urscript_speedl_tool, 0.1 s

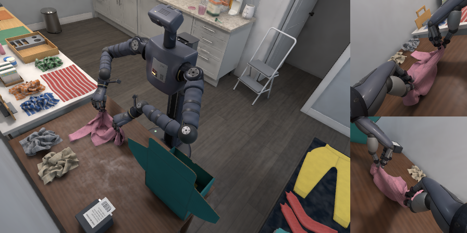R -353 950 950, 7 97 -23, -26 -21 -94, 0, tips 15 39 124, 22 51 126, 8 52 127, -13 47 121, -28 49 109. L -237 957 826, -23 97 5, 92 19 34, 0, tips 15 -36 125, 22 -50 126, 3 -48 126, -13 -47 121, -28 -49 109. Base. Camera 1057, 8 71 70, 99 -11 0

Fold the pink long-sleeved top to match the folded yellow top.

speedl(in_tool([0.035, -0.099, 0.065, -0.06, -0.09, -0.08]), a=5) # right
rq_move(255) # right
set_thumb([0.000, 0.000, 0.000]) # right
set_index([0.000, 0.000, 0.000]) # right
set_middle([0.000, 0.000, 0.000]) # right
set_ring([0.000, 0.000, 0.000]) # right
set_little([0.000, 0.000, 0.000]) # right
speedl(in_tool([0.038, 0.083, 0.057, 0.11, -0.01, 0.00]), a=5) # left
rq_move(255) # left
set_thumb([0.000, 0.000, 0.000]) # left
set_index([0.000, 0.000, 0.000]) # left
set_middle([0.000, 0.000, 0.000]) # left
set_ring([0.000, 0.000, 0.000]) # left
set_little([0.000, 0.000, 0.000]) # left
set_base([0.000, 0.000, 0.00])
